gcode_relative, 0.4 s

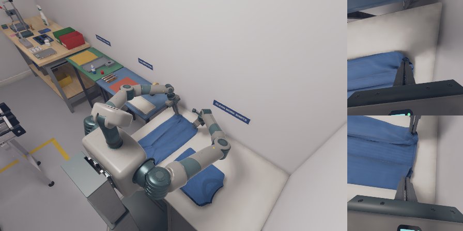R 733 7 53, 9 36 -93, 100 -7 7, 4. L 748 212 52, 4 -32 -95, 100 -7 7, 3. Base. Camera -131 -508 1276, 51 44 -74, 66 -76 0

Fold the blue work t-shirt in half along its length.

T1 G91 G1 X-26.5 Y2.3 Z40.1 A-0.4 B-5.7 C-0.1 S6.1
T2 G91 G1 X-26.4 Y1.6 Z41.4 A-0.3 B-5.8 C0.4 S6.0
